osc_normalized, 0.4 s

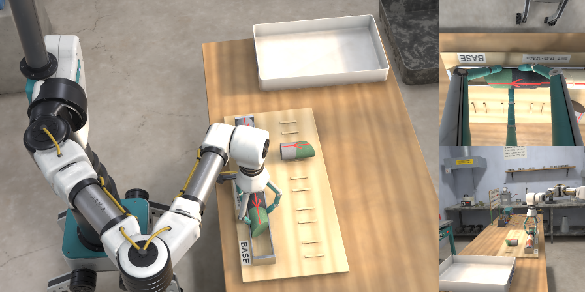R 507 -231 845, 1 -1 -100, 45 89 -1, 53, tips 0 -33 198, 26 10 198, -34 17 200. Camera 470 -1030 2228, -3 59 -80, 100 -3 -6

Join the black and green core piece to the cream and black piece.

[-0.001, 0.000, 0.000, 0.000, 0.000, 0.000, 0.26, 0.000, -0.047, 0.001, 0.047, 0.033, 0.000, -0.033, 0.026, -0.001]
